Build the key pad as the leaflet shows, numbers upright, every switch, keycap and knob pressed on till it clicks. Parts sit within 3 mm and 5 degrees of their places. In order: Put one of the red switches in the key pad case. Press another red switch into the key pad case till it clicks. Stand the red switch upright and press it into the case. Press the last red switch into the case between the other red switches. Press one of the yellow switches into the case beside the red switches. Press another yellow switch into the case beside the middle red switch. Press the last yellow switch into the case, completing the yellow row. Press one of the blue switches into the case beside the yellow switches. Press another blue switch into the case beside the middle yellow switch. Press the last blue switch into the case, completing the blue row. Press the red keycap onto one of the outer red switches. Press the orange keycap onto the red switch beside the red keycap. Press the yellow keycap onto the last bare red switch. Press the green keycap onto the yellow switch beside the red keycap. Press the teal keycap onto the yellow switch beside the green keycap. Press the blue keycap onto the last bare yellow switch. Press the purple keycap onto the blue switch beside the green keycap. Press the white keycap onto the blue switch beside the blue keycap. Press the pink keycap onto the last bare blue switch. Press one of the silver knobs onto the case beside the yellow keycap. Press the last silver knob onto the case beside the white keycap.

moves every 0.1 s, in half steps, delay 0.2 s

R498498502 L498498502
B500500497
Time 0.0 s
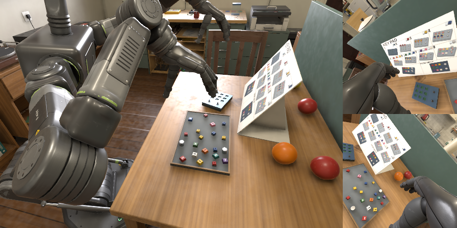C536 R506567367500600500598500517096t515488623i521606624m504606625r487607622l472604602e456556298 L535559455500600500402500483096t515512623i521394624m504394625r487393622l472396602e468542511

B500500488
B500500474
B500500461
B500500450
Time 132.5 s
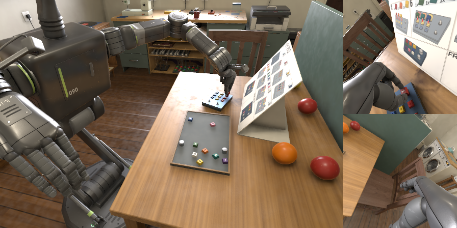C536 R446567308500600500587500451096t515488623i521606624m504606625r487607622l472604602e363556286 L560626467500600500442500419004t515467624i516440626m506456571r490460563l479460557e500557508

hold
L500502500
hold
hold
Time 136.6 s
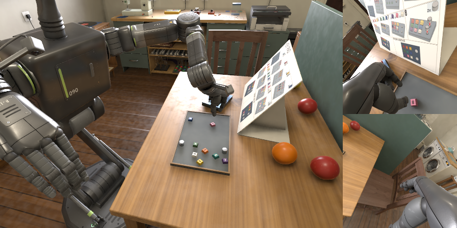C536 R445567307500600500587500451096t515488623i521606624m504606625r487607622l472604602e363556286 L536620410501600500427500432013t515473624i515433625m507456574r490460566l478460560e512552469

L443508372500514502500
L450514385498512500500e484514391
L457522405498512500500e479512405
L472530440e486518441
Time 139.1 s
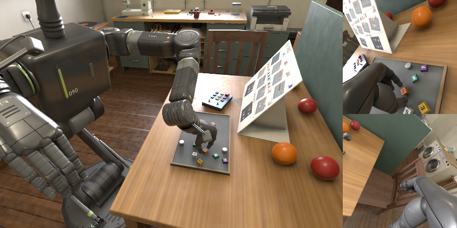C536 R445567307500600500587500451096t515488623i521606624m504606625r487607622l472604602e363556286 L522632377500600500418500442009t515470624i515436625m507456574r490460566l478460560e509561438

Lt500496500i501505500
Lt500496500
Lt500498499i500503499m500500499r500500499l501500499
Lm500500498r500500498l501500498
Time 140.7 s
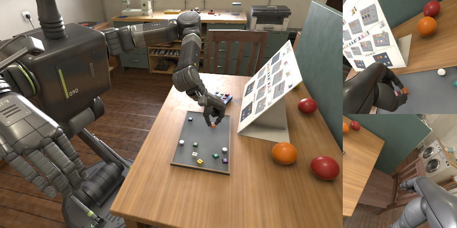C536 R445567308500600500587500451096t515488623i521606624m504606625r487607622l472604602e364556285 L535622408500600500401500485004t515467624i516441625m507456572r490460563l479460557e511551480

L554496635500554500500e421518664
L554498635500554500500e410526649
L554500635500554500500e410530623
L553498631500554500500e415530598
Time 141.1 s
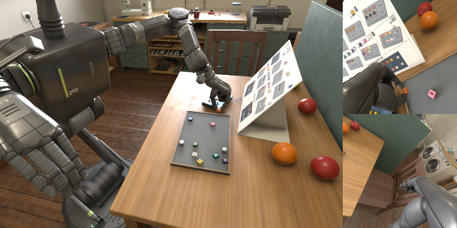C536 R445566308500600500587500451096t515488623i521606624m504606625r487607622l472604602e363556286 L545622433500600500402500521004t515467624i516441625m507456572r490460563l479460557e497554512

L548500619500550498500e429526573
L544502605500546498500e447520548
L529510572500532498500
L517518543500518498500
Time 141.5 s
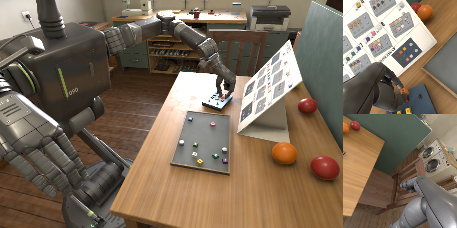C536 R445566308500600500587500451096t515488623i521606624m504606625r487607622l472604602e363556286 L555622456500600500414500551004t515467624i516441625m507456572r490460563l479460557e483559527

L505518516500508500500
hold
hold
hold
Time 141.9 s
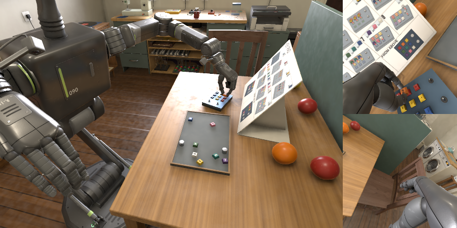C536 R446566308500600500587500451096t515488623i521606624m504606625r487607622l472604602e363556286 L557625462500600499419500559004t515467624i516441625m507456572r490460563l479460557e481560528

hold
hold
L498498498
L498498496
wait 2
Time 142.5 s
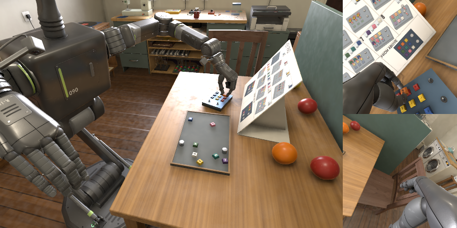C536 R446566308500600500587500451096t515488623i521606624m504606625r487607622l472604602e363556286 L557625462500600499419500558004t515467624i516441625m507456572r490460563l479460557e482560528

hold
L498502500500498500500
L498506498t501497499i500501500m500500499r500500499
L498510498500498500500
L500508498
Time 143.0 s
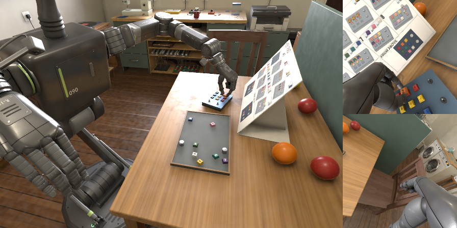C536 R446566308500600500587500451096t515488623i521606624m504606625r487607622l472604602e363556286 L557626461500600500418500558004t515467624i516440625m507456571r490460563l479460557e482560528

L500506500
Li500502499
hold
hold
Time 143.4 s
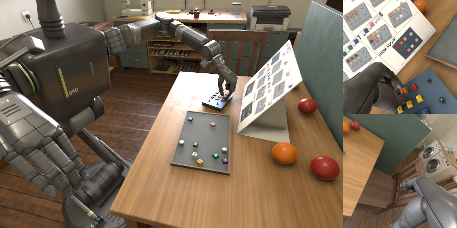C536 R446566308500600500587500451096t515488623i521606624m504606625r487607622l472604602e363556286 L557628461500600499418500557003t515466624i516440625m507456571r490460563l479460557e482560528

L498500500500502500500t500496499i500503499m500500499l500500499
L498504500500506500500r500499499
L498508500m500500498
L498514500t501496499r500499499l500500499
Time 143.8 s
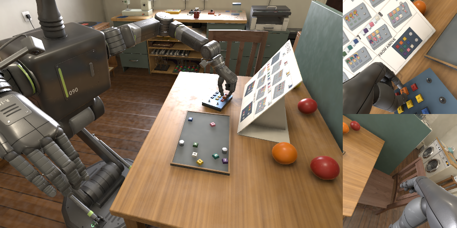C536 R445566308500600500587500451096t515488623i521606624m504606625r487607622l472604602e363556286 L557628461500600499419500559003t515466624i516440625m507456570r490460562l479460556e482560528

L498516500r500500499
L500518500
hold
hold
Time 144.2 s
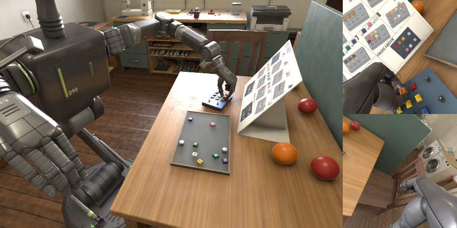C536 R445566308500600500587500451096t515488623i521606624m504606625r487607622l472604602e363556286 L557629461500600499420501560004t515467624i516441625m507456569r490459561l478460555e483560527

hold
L498510502
L498500502
L498492502
L500486500
L500484500
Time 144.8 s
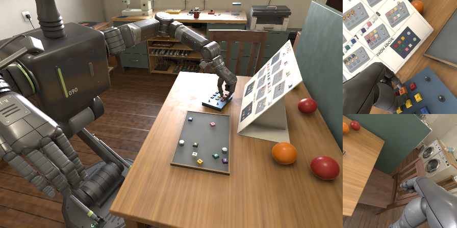C536 R445567308500600500587500451096t515488623i521606624m504606625r487607622l472604602e363556286 L557629461500600499420500560004t515467624i516440625m507456569r490459561l478460555e482560528

L500486500
L498490500
Lt499498500i500502500
Lm500500499
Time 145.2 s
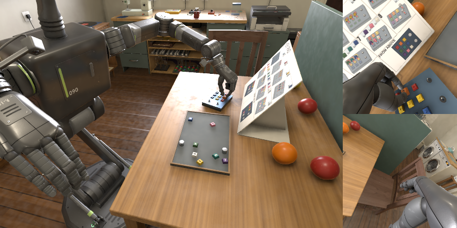C536 R445566308500600500587500451096t515488623i521606624m504606625r487607622l472604602e363556286 L557627461500600499420500560000t516463623i516443624m507456569r490459561l478460555e482560528

Lt499503501i500498501m499500506r500501505l501501504
Lt499499501i500502501
Lt500498501
Lt500496500i500504500m500500501
Lt500504500i499496500
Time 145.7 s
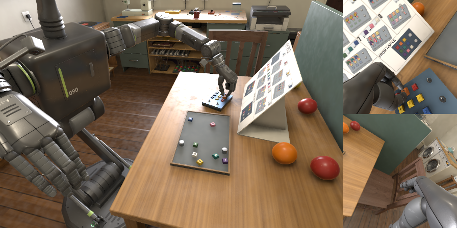C536 R446566308500600500587500451096t515488623i521606624m504606625r487607622l472604602e363556286 L557627461500600499420500560000t515464624i516443626m506456574r490460565l479461559e482560528

L500492500t500512500i499488499
L498484494t500514500i499486499
L490472477500502500500t500508500i499491500
L477466452500504500500t500502500i500498500
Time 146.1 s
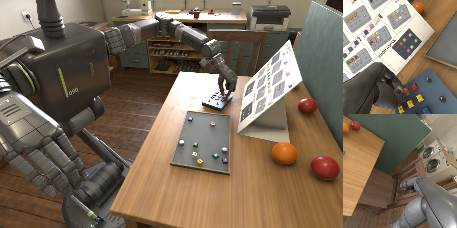C536 R446566308500600500587500451096t515488623i521606624m504606625r487607622l472604602e363556286 L557626461500600499420500560007t515469625i515438625m506456574r490460566l479461559e482560528

L462472414500506498500t500499500
L450482385500508500500e542474465
L442490364500510500500t500499500
L442492362500510500500
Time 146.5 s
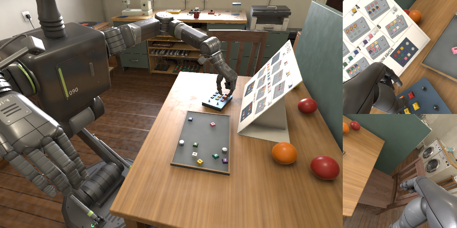C536 R445566308500600500587500451096t515488623i521606624m504606625r487607622l472604602e363556286 L552621450500600499421501562014t515474624i515433625m506456574r490460566l479461559e486558524

L438496358500510500500
L438498362500510500500
L438498360500510500500e565480395
L440498362500510500500e558476390
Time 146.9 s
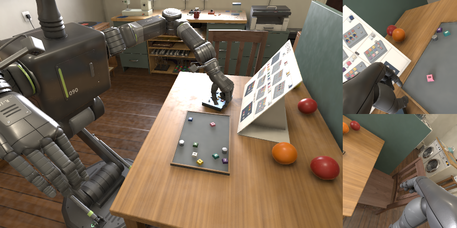C536 R446567308500600500587500451096t515488623i521606624m504606625r487607622l472604602e363556286 L541620424500600500426500567013t515473624i515433625m506456574r490460566l479461559e498553510

L440500360500510500500e554482380
L440502360500510500500e545488374
L440504362498510500500e537500365
L440504366498510498500e525498368
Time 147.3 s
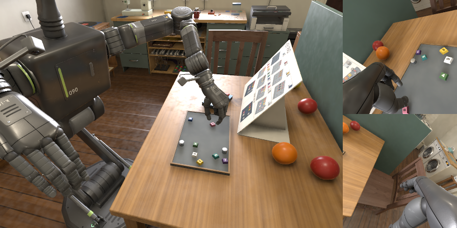C536 R446567307500600500587500451096t515488623i521606624m504606625r487607622l472604602e363556286 L530621397500600500430500572013t515473624i515433625m506456574r490460566l479461559e509550487

L443514378498508498500
L452518395500508498500
L469530432
L486532467
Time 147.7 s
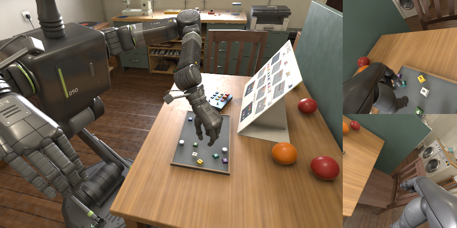C536 R445566307500600500587500451096t515488623i521606624m504606625r487607622l472604602e363556286 L519623372500600500435500576013t515473624i515433625m506456574r490460566l479461559e512551464

L495524492
hold
L500498502498502500500
hold
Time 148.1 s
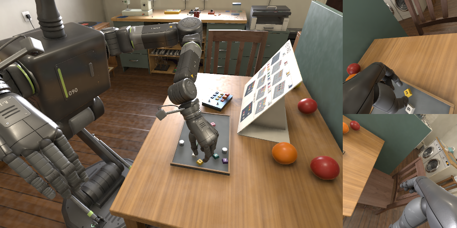C536 R445567307500600500587500451096t515488623i521606624m504606625r487607622l472604602e363556286 L516628365500600500436500577013t515473624i515433625m506456574r490460566l479461559e512554458

hold
L498498502
hold
hold
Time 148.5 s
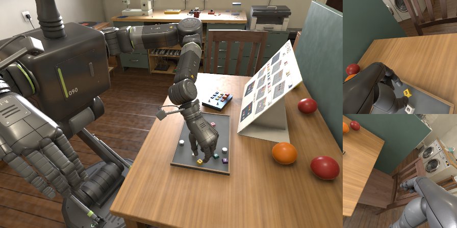C536 R445567307500600500587500451096t515488623i521606624m504606625r487607622l472604602e363556286 L516628365500600500436500577013t515473624i515433625m506456574r490460566l479461559e512554459

L498498506
hold
hold
L500498502
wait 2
L500502502
L500510502
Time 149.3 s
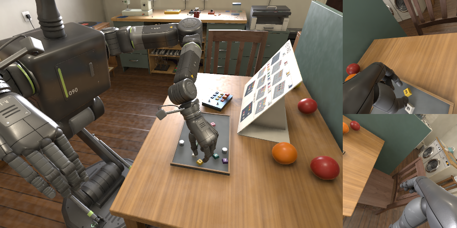C536 R445567307500600500587500451096t515488623i521606624m504606625r487607622l472604602e363556286 L516628365500600500436500577013t515473624i515433625m506456574r490460566l479461559e512554459

L500518500
L498524500t500499500i500499500e502510494
L500518502t500495500i500503500
hold
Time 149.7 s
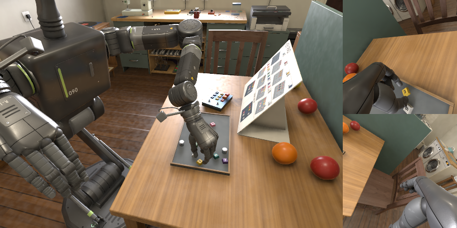C536 R445567307500600500587500451096t515488623i521606624m504606625r487607622l472604602e363556286 L516631365500600500436500577013t515473624i516433625m506456574r490460566l479461559e513556458

L500498502t500495500
Lt500495500i500504500
Lt500495500
Lt500496500i500504500
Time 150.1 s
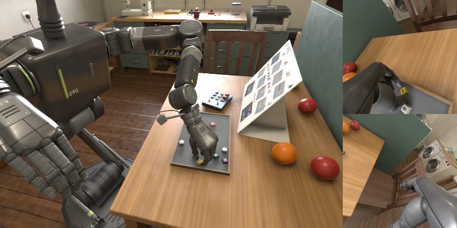C536 R445567307500600500587500451096t515488623i521606624m504606625r487607622l472604602e363556286 L516633365500600500436500577006t515467625i516436625m506456574r490460566l479461559e513556458

Li500504500
Lt500498499i500502499m500500499r500500499
L500496502m500500498r500499498l500499499
L500494502t500497499l500499498
L500482504500498500500m500500498r500500498
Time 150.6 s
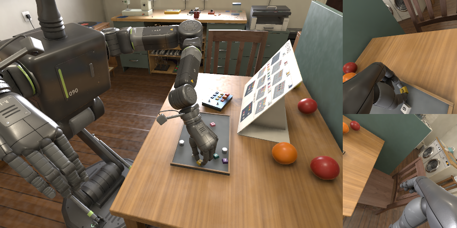C536 R445567307500600500587500451096t515488623i521606624m504606625r487607622l472604602e363556286 L516633365500600500436500577003t515465625i516438625m506456573r490460565l479461559e513556458

L500470506
L508460524500498500500
L518460551500496500500
L532464586500492500500e496476584
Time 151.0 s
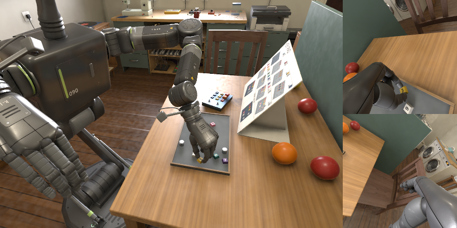C536 R445567307500600500587500451096t515488623i521606624m504606625r487607622l472604602e363556286 L517628366500600500436500577003t515464624i515438625m506456572r490460563l479460557e513554460

L542474609500492500500e490480607
L549482625500490500500e482490618
L549490629500490500500e474500620
L551494631500490500500e466504619
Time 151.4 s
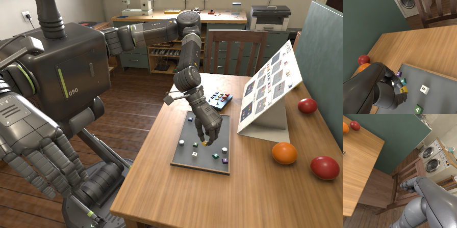C536 R445566308500600500587500451096t515488623i521606624m504606625r487607622l472604602e363556286 L524623385501600500432501573003t515464624i515438625m506456572r490460563l479460557e511550479

L551494627500492500500e458504615
L551496629500492502500e451508608
L549496629500490502500e445514604
L549498629500490500500e441516596
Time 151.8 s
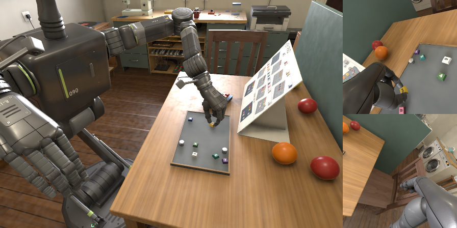C536 R445567307500600500587500451096t515488623i521606624m504606625r487607622l472604602e363556286 L534622409500600500427501569003t515464624i515438625m506456572r490460563l479460557e503551502

L551498629502490500500e440518586
L551498629502490500500e441518574
L549500625500490500500
L547500619500490500500
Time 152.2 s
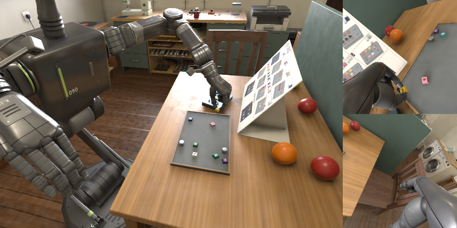C536 R445567308500600500587500451096t515488623i521606624m504606625r487607622l472604602e363556286 L544622433500600500423500564003t515464624i515438625m506456572r490460563l479460557e492555518

L542502605500492500500
L530508578502494500500
L517518547
L507518518
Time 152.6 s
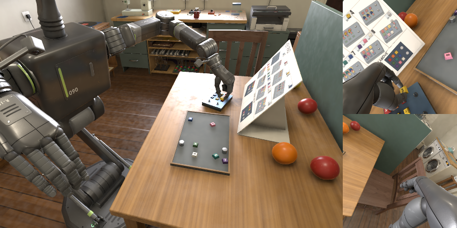C536 R445566308500600500587500451096t515488623i521606624m504606625r487607622l472604602e363556286 L552623454500600499420500559003t515464624i515438625m506456572r490460563l479460557e483559527

hold
hold
L498498500
hold
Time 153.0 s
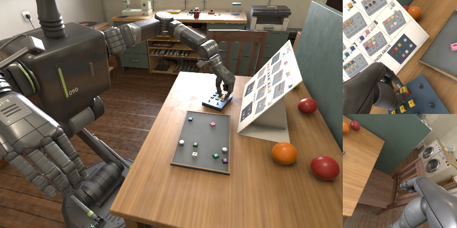C536 R446566308500600500587500451096t515488623i521606624m504606625r487607622l472604602e363556286 L553625456500600500419500559003t515464624i515438625m506456572r490460563l479460557e482559528

hold
hold
L500498498
L500498496
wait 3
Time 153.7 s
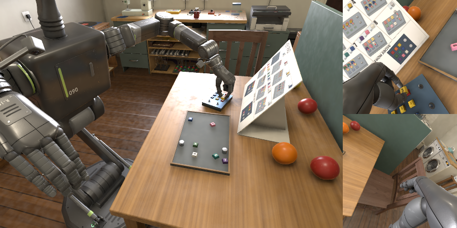C536 R446566308500600500587500451096t515488623i521606624m504606625r487607622l472604602e363556286 L553626456500600500419500559003t515464624i515438625m506456572r490460563l479460557e483559527

L496496502500498500500
L494498502
L494500502
L496506500
L498508500
L500510500
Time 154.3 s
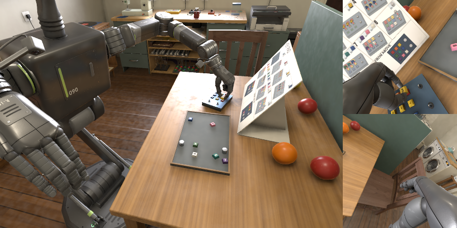C536 R445566308500600500587500451096t515488623i521606624m504606625r487607622l472604602e363556286 L552626456500600500419500558003t515464624i515438625m506456572r490460563l479460557e482559528

hold
hold
hold
L498500500t500497499i500503500m500500499l500500499
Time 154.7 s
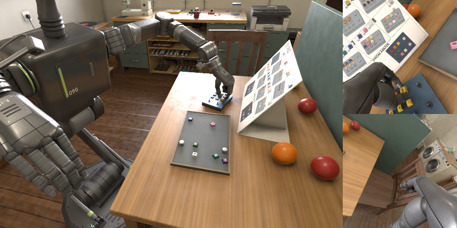C536 R446566308500600500587500451096t515488623i521606624m504606625r487607622l472604602e363556286 L552628456500600500419500558003t515464624i515438625m506456572r490460563l479460557e483559527

L498504500m500500498r499499499
L498510500t500496499i500504499r499499498l500500498
L498514500i501504499m500500498
L498516500
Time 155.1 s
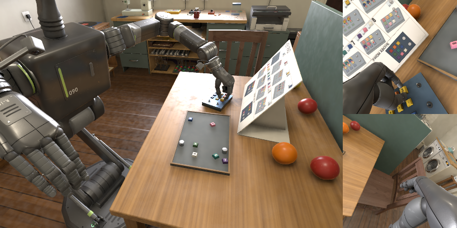C536 R445566308500600500587500451096t515488623i521606624m504606625r487607622l472604602e363556286 L552628456500600500419500558002t515464624i515438626m506456570r490459563l479460557e483560527

L498516500t501495499r500500499
L498516502
hold
hold
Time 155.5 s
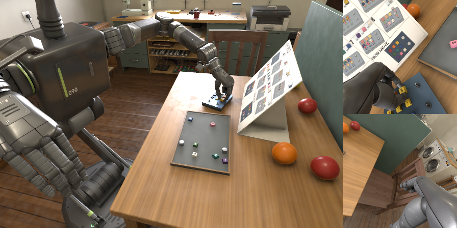C536 R445566308500600500587500451096t515488623i521606624m504606625r487607622l472604602e363556286 L552629456501600500419501558003t514465624i516438625m506456569r490459561l478460555e483560527

L498510502
L498502502
L498492502
L500488502
L500484500
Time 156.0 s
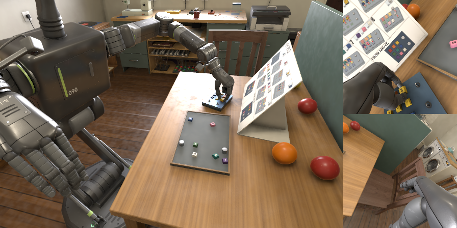C536 R445567308500600500587500451096t515488623i521606624m504606625r487607622l472604602e363556286 L552629456500600500419500558003t515464624i516438625m506456569r490459561l478460555e483560527

hold
Li500504499m500500499
hold
L498498500i500501500
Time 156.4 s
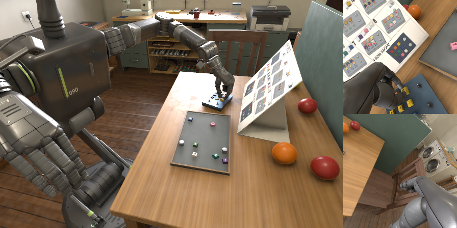C536 R445566308500600500587500451096t515488623i521606624m504606625r487607622l472604602e363556286 L552627456500600500419500558000t516460624i516442625m506456568r490459561l478460555e482560528

Lt499501501i499499501m500500506r500501505l501501504
Lt499499501i500502501
L498494500t499511501i499493501l500500504
L498490500t500512500i499490500m500500502
L495480492
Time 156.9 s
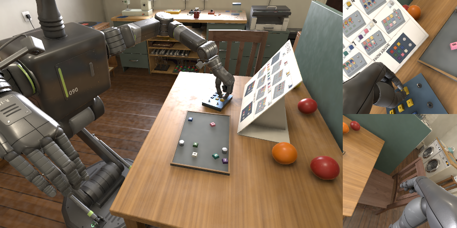C536 R445566308500600500587500451096t515488623i521606624m504606625r487607622l472604602e363556286 L552626456500600500419500558000t515461625i516441626m506456574r490460565l479461559e482560528

L486468477500496500500i499496500
L472466448500492500500t500502500
L454474417500488500500i500501500e530482476
L442486392500486500500e549474454
